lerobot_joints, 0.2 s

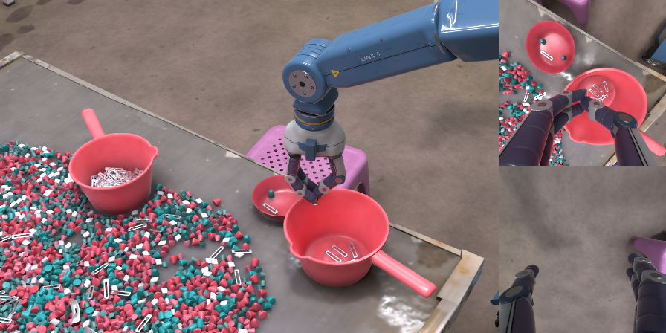R joints 115 0 62 0 -53 -90, 658 -225 22, 0 0 -100, 0 100 0, 126, tips 0 -75 146, 12 74 147, -12 74 147. L joints 142 37 79 -32 -59 17, 554 471 126, 1 0 -100, -91 -42 -1, 0, tips 0 5 144, 12 -4 146, -12 -5 145. Torso joints 209. Camera 89 1127 891, 51 -55 -66, -78 -62 -8
{"right_j1.pos": 115.5, "right_j2.pos": 0.0, "right_j3.pos": 61.8, "right_j4.pos": 0.0, "right_j5.pos": -52.8, "right_j6.pos": -90.0, "right_grip.pos": 100, "right_thumb_x.pos": 0.0, "right_thumb_y.pos": -74.9, "right_thumb_z.pos": 145.6, "right_index_x.pos": 11.5, "right_index_y.pos": 73.6, "right_index_z.pos": 146.7, "right_middle_x.pos": -11.5, "right_middle_y.pos": 73.6, "right_middle_z.pos": 146.7, "left_j1.pos": 141.7, "left_j2.pos": 36.9, "left_j3.pos": 79.3, "left_j4.pos": -32.3, "left_j5.pos": -58.7, "left_j6.pos": 17.5, "left_grip.pos": 0, "left_thumb_x.pos": 0.0, "left_thumb_y.pos": 4.8, "left_thumb_z.pos": 144.0, "left_index_x.pos": 11.5, "left_index_y.pos": -4.5, "left_index_z.pos": 145.5, "left_middle_x.pos": -11.5, "left_middle_y.pos": -4.5, "left_middle_z.pos": 145.5, "t1.pos": 209.4}

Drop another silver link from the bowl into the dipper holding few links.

{"right_j1.pos": 115.5, "right_j2.pos": 0.0, "right_j3.pos": 61.8, "right_j4.pos": 0.0, "right_j5.pos": -52.7, "right_j6.pos": -90.0, "right_grip.pos": 100, "right_thumb_x.pos": 0.0, "right_thumb_y.pos": -74.9, "right_thumb_z.pos": 145.6, "right_index_x.pos": 11.5, "right_index_y.pos": 73.6, "right_index_z.pos": 146.8, "right_middle_x.pos": -11.5, "right_middle_y.pos": 73.6, "right_middle_z.pos": 146.8, "left_j1.pos": 144.2, "left_j2.pos": 40.8, "left_j3.pos": 83.2, "left_j4.pos": -38.2, "left_j5.pos": -57.9, "left_j6.pos": 10.5, "left_grip.pos": 0, "left_thumb_x.pos": 0.0, "left_thumb_y.pos": -18.9, "left_thumb_z.pos": 128.6, "left_index_x.pos": 11.5, "left_index_y.pos": 14.5, "left_index_z.pos": 134.8, "left_middle_x.pos": -11.5, "left_middle_y.pos": 14.1, "left_middle_z.pos": 135.0, "t1.pos": 209.4}
